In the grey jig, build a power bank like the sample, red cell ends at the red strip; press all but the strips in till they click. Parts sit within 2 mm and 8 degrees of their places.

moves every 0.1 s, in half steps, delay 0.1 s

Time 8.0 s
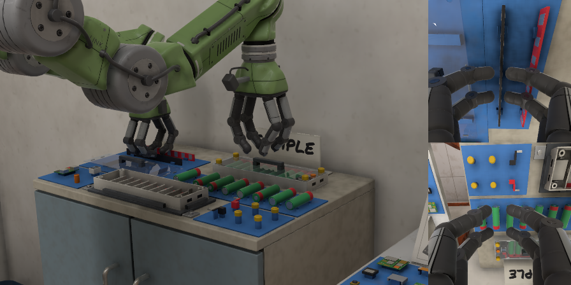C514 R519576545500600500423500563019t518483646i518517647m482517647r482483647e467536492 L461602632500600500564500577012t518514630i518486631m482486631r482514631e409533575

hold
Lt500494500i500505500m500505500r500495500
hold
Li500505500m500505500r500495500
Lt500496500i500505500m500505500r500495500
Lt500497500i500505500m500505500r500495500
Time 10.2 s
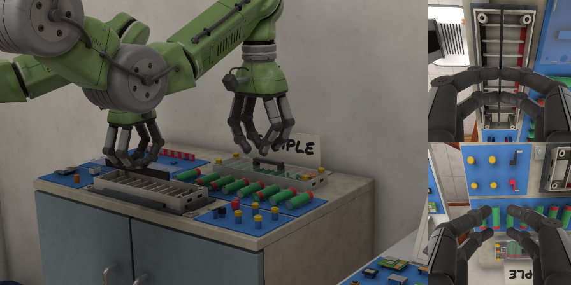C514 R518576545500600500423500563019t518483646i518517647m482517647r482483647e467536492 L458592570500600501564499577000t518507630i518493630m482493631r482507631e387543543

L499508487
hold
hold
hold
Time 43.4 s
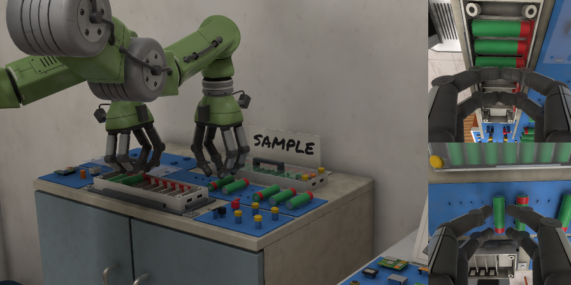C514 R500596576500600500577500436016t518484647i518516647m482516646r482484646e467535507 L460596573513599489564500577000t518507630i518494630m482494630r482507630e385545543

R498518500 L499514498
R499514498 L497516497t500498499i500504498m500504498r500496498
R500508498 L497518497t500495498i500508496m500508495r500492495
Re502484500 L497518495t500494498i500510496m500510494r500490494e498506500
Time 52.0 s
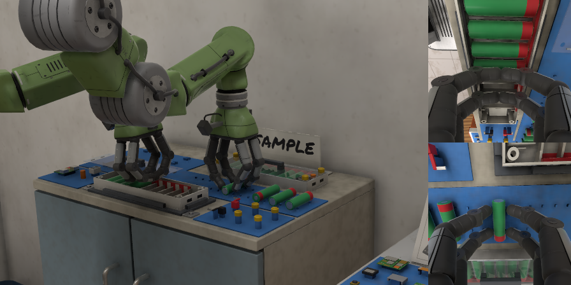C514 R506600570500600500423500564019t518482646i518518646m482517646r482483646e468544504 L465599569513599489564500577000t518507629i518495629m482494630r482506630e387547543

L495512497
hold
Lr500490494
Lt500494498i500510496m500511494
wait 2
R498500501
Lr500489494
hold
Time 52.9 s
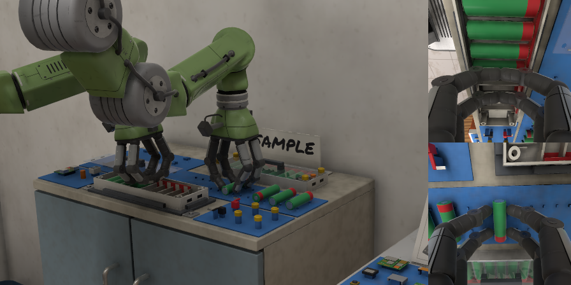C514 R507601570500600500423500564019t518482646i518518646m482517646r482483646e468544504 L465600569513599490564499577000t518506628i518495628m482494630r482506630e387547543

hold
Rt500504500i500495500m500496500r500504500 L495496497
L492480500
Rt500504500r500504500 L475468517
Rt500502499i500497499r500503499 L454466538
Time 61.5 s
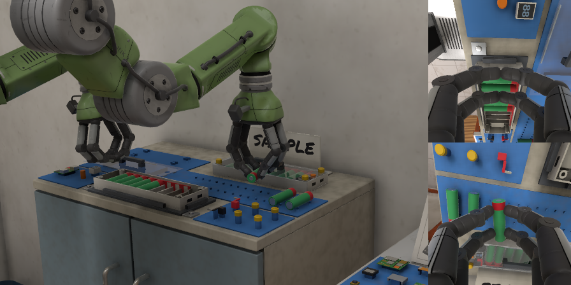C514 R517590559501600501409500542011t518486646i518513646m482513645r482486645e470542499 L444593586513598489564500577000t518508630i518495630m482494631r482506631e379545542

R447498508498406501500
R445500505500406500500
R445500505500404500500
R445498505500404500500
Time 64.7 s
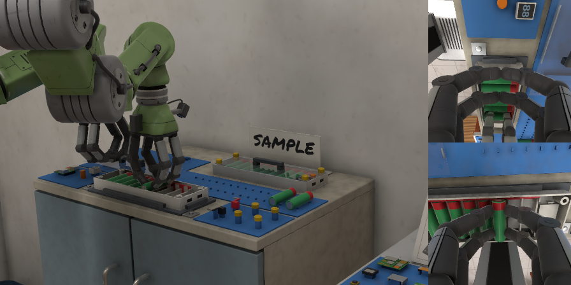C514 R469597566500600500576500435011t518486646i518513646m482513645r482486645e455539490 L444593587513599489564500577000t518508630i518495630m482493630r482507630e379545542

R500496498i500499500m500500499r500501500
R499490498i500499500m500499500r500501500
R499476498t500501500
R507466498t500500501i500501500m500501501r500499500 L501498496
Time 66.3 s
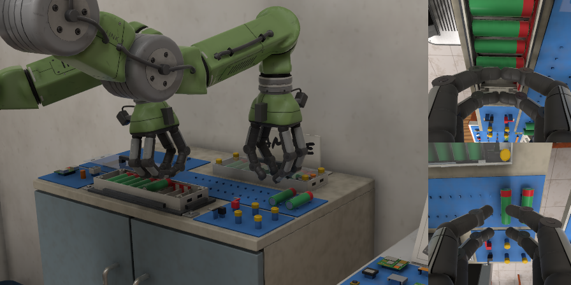C514 R527592553499600500577501436016t518484647i518516647m482516646r482484646e473533498 L473596562513599489564500577000t518507630i518495630m482493630r482506630e393546544

R502518499
hold
R496498499500498498500
hold
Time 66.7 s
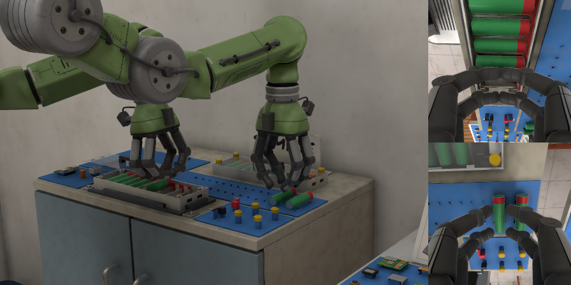C514 R528595553499600500577501436016t518484647i518516647m482516646r482484646e474534498 L473596562513599489564500577000t518507630i518495630m482493630r482506630e393546544

hold
R500508502 L498506500
R500518502 L498514500
R498520500 L498516500t500499500r500498499
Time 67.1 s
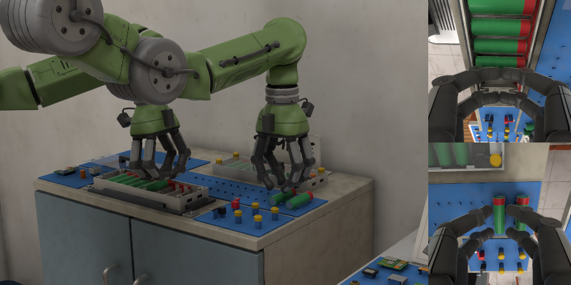C514 R529597553499600500577500437016t518484647i518516647m482516646r482484646e474534498 L473597562513599489564500577000t518507630i518495630m482493630r482506630e393546544

R498516500 L496514499
R498514500 L494514499t500498499i500504498m500504498r500496498
R498510500 L495518497t500495497i500507496m500508495r500492495
L497520497t500494497i500509495m500511494r500490494
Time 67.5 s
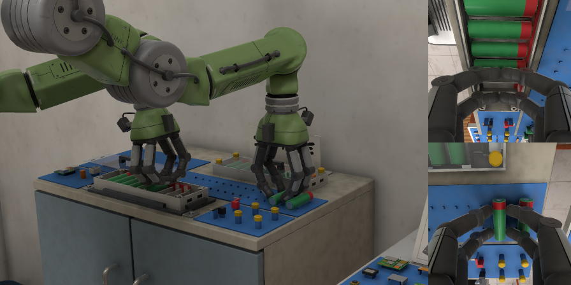C514 R528600553500600500577500436016t518484647i518516647m482516646r482484646e474535498 L473599562513599490564500577000t518507629i518495629m482494630r482506630e392546544

L497516497
hold
R498500500 Lr500490494
Lt500494498i500510496r500489494
hold
Rt500503500m500498500r500502500 L494508499m500511494
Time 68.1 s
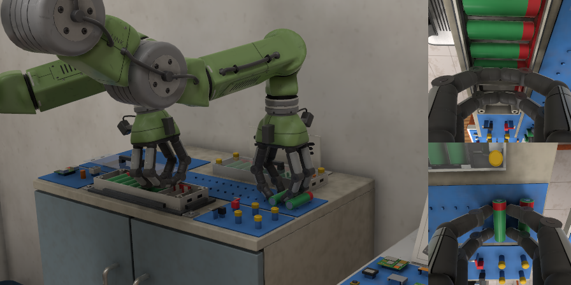C514 R528601553500600500577500437016t518484647i518516647m482516646r482484646e474535498 L473600562513599490564499577000t518506628i518495628m482494630r482506630e392547544

Rt500505500m500495500r500504500 L494496499
Rt500501500 L491480502
Rt500502499i500495499m500497499r500503499 L475468519
Rt500506497i500488496m500491496r500509496 L454466538
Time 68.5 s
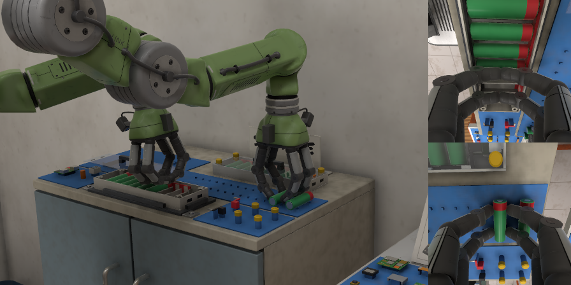C514 R528601553500600500577500437016t518485647i518517647m482515647r482485647e474535498 L472597563513599489564500577000t518506630i518495629m482494630r482506630e392546544

Rt500511495i500483493m500485493r500515493 L433480554
Rt500512495i500483493m500484493r500516493 L423492563
L423498563
R498496500 L433498556
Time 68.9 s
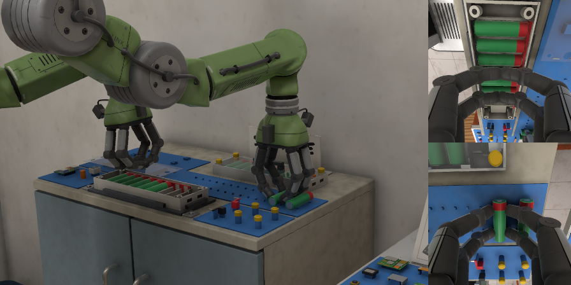C514 R528601553500600500577500437012t518486646i518514646m482514646r482486646e474536498 L458593575514598489564500577000t518506630i518495629m482494630r482506630e385546543

R498482500 L451498541t500495498i500507497m500508496r500492496
R496464499 L469498527t500499500i500501500m500503499r500497499
R477448503 L483500512t500500499i500501499
R451446507 Lt500500499m500502498r500498498
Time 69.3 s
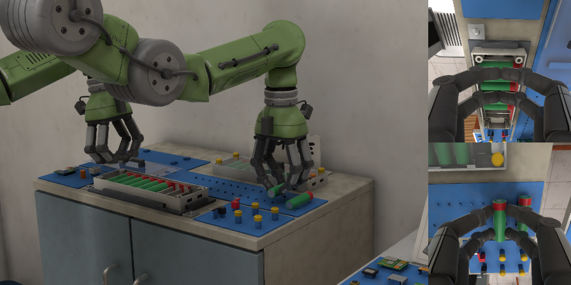C514 R528595553500600500577500436012t518487646i518514646m482514646r482486646e474535498 L448593583514598489564500577000t518507631i518495630m482494631r482506631e381546542

R421464512
R397488516
R387498518
R387500518
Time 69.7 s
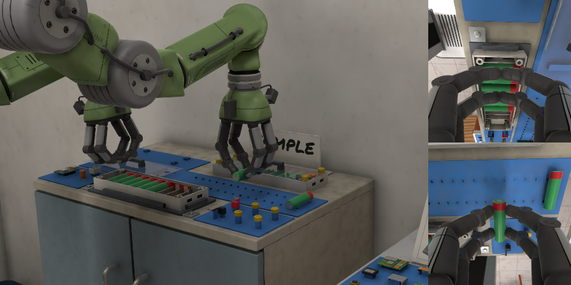C514 R509589556500600500577500437012t518487646i518514646m482514646r482486646e466534494 L448593583513599489564500577000t518508630i518495630m482494630r482507630e380545542

R387500518
R389500518
R397500516 Lm500502499
R408504514
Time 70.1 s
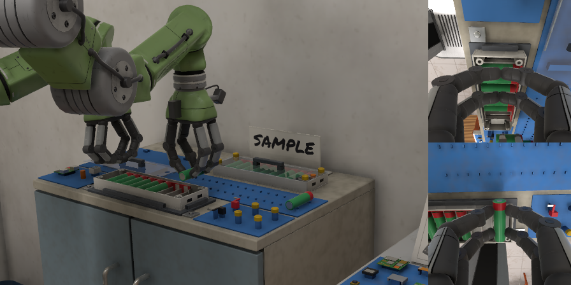C514 R485589560501600500577500437012t518487646i518514646m482514646r482486646e457536489 L448593583513599489564500577000t518508630i518495630m482494630r482507630e381545542

R436514509
R468522505
R489516502
R496504499 Lr500498499
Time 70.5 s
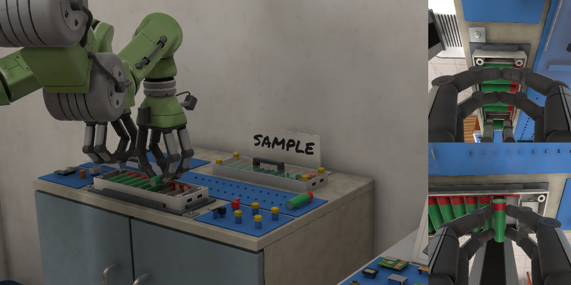C514 R474593562500600500577500436012t518487646i518514646m482514646r482486646e455538488 L448593583513599489564500577000t518508630i518495630m482494630r482507630e381545542

hold
hold
hold
Lt500498499
R500502500
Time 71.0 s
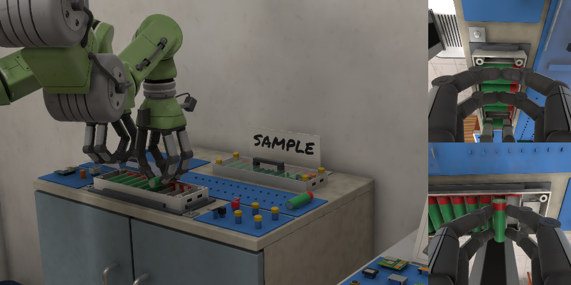C514 R473593562500600500577500437012t518487646i518514646m482514646r482486646e455538487 L448593583513599489564500577000t518508630i518495630m482494630r482507630e381545542

R500508500500498500500
R500510498
R500512498500498500500
R500510498
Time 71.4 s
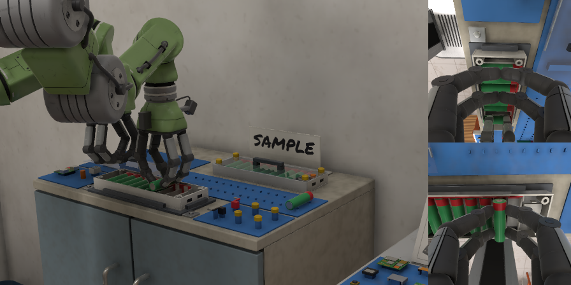C514 R474595562500600500578500437012t518487646i518514646m482514646r482486646e455539488 L448593583513599489564500577000t518507630i518494630m482494630r482507630e381545542

R499508498
hold
hold
hold
Rt500505498i500492497m500492497r500508497
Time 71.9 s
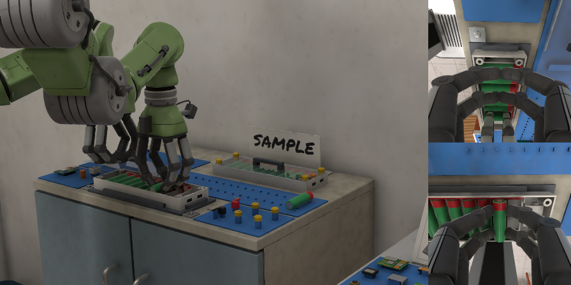C514 R474596562499600500578500438012t518487646i518514646m482514646r482486646e455539488 L448593583513599489564500577000t518507630i518494630m482494630r482507630e381545542

Rt500501500i500499500m500499500r500501500 Lm500501499
R498496500t500499500i500501500m500501500r500499500
R498490500t500498500i500501500m500501500r500498500
R500476498t500498500i500501500m500501500 Lm500502499
R509464496t500498500i500501500 L501500496
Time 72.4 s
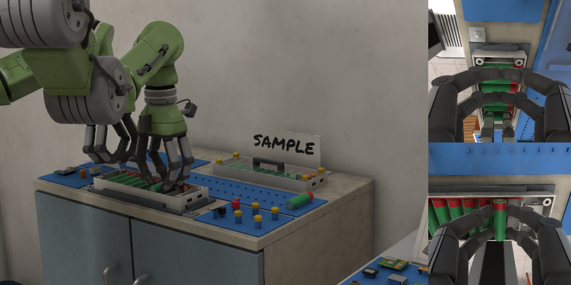C514 R474596562500600500578500438015t518485646i518516647m482515646r482485646e455539488 L448593583513599489564500577000t518507630i518494630m482493630r482507630e381545542

R542470488t500498500m500502500r500499500 L511500488
R579482478i500501500r500499500 L527500476
R604492472 L545500460
R614498470m500501500 L560500447
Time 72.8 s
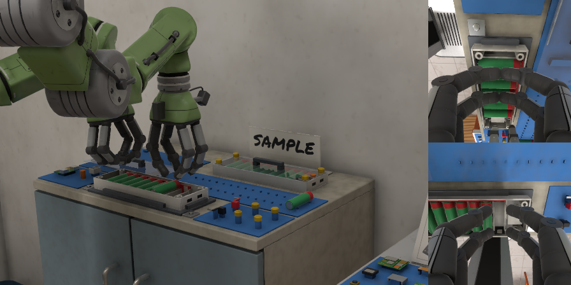C514 R483590560499600500578501438018t518483646i518517647m482517646r482483646e456537488 L451593581513599489564500577000t518507630i518494630m482493630r482507630e382546543

R617500469500502498500 L573500438
R617500469r500499500 L578500433
R616498471 L574498434
R614498470 L564500441
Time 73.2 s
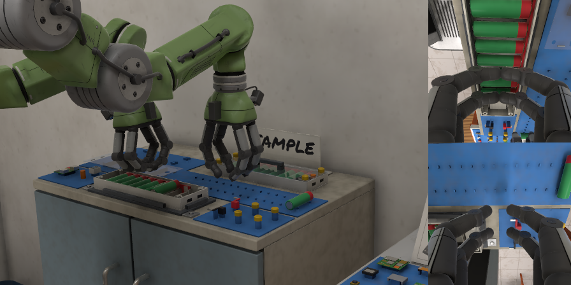C514 R508590554499600500578501437019t518483646i518517647m482517646r482483646e463535492 L466594568513599489564500577000t518507630i518494630m482493630r482507630e389546544

R608504473499502498500 L545504460t500499499
R593512475 L524510477
R560520484 L509508490
R524528494 Lm500503499
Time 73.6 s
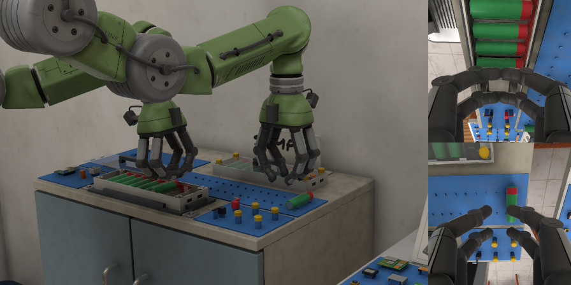C514 R532591548499600500577501436019t518483646i518517647m482518646r482482646e475532497 L477595559512599489564500577000t518508630i518494630m482493630r482507630e396545544

R504520499
hold
hold
L498498500
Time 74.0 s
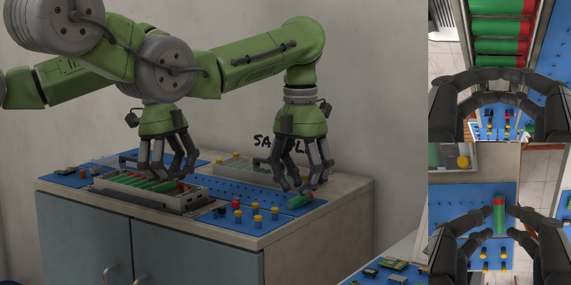C514 R536595547499600500577500436019t518483646i518517647m482518646r482482646e477533497 L477596558513599489564500577000t518508630i518494630m482494630r482507630e396545544

hold
hold
R496508499 L498506500
R496516499 L498514500
R498518500 L496516499
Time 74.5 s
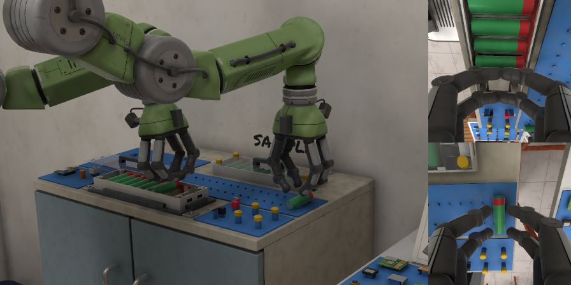C514 R536596547500600500577500436019t518483646i518517647m482518646r482482646e477534497 L477596558513599489564500577000t518508630i518494630m482494630r482507630e396546544

R498518500 L496514499
R498514500 L496514499t500497500i500504499m500504498r500496498
R498508500 L496518499t500495498i500508496m500508495r500492495
L496518499t500493497i500510495m500510494r500490494
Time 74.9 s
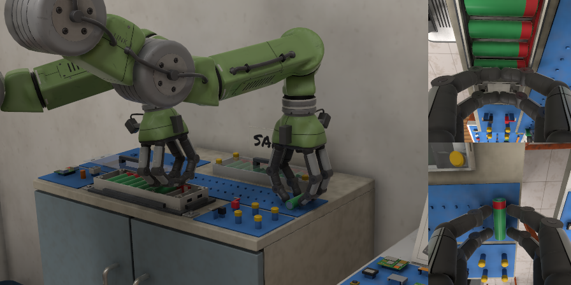C514 R535600547500600500577500436019t518483646i518517647m482518646r482482646e477535497 L477599559513599489564500577000t518507629i518494629m482494630r482507630e395546544

L497514497m500510494r500490494
L497512497i500509496
hold
Lt500494498m500511494r500489494
hold
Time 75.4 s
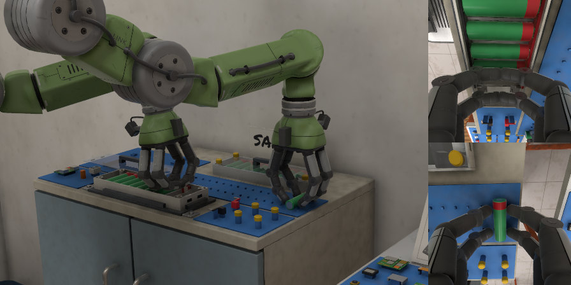C514 R535601547500600500577500436019t518483646i518517647m482518646r482482646e477535497 L477600559513599490564500577000t518506628i518495628m482494630r482506630e396546544

Rt500502500i500497500m500498500r500502500 L494508499
Rt500504500i500495500m500495500r500504500 L494492499t500498499i500505498m500506496r500494496
Rt500504500i500495500 L489474503498496500500t500504501i500496501m500497499r500502499
R498498500t500499500i500499499m500495500r500504500 L467466525500476502500t500508501i500491501m500491500r500508500
Rt500503499i500494498m500496499r500504499 L439472549499454504500t500508502i500490502m500491501r500509501
